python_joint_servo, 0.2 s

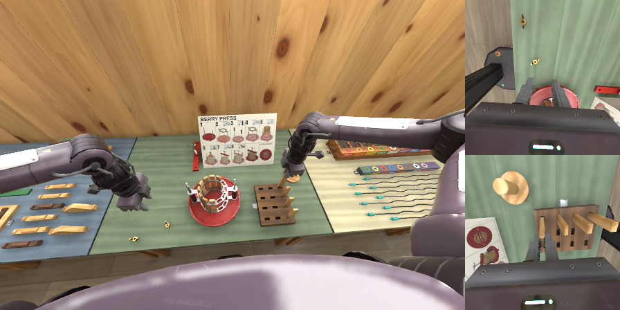R joints 96 52 -122 97 -63 0 45, 470 -290 171, 0 0 -100, -100 2 0, 9. L joints 110 66 -128 122 -69 -4 51, 377 284 221, 1 0 -100, 100 -3 1, 34. Torso joints 893. Base. Camera 131 -8 778, 61 -6 -79, -10 -99 0
right.servo_j([1.684, 0.909, -2.127, 1.700, -1.098, 0.006, 0.793])
right.gripper.move(0.009)
left.servo_j([1.912, 1.149, -2.228, 2.131, -1.198, -0.067, 0.894])
left.gripper.move(0.034)
torso.move(0.893)
base.move(0.000, 0.000, 0.000)

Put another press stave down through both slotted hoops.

right.servo_j([1.786, 0.919, -2.129, 1.769, -1.167, 0.049, 0.826])
right.gripper.move(0.000)
left.servo_j([1.919, 1.152, -2.225, 2.134, -1.206, -0.061, 0.895])
torso.move(0.891)
